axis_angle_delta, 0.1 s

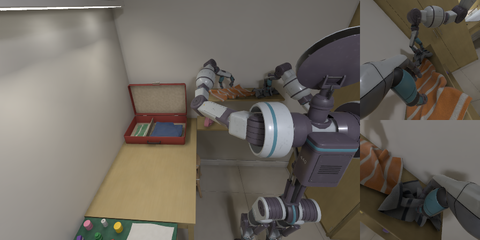R 845 -141 398, 1 0 -100, 99 12 1, 0, tips 21 48 154, 29 68 155, 6 69 152. L 844 212 446, 16 -19 -97, -12 97 -21, 56, tips 21 -20 154, 30 -97 155, 5 -96 154. Base. Camera -593 490 1056, 82 9 -56, 7 -100 -6

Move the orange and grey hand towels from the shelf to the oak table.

right position: 0.0 0.0 0.0; thumb: 0.4 2.8 -1.2; index: 0.0 -2.1 -0.9; middle: 0.0 -0.4 -0.2
left position: 0.6 -3.6 -0.3; rotation: -0.63 0.66 -0.41 1.2; gripper: 5.6; thumb: 0.0 0.0 0.0; index: 0.0 -0.1 0.0; middle: 0.0 -0.1 0.1
base: 0.0 0.0 0.0
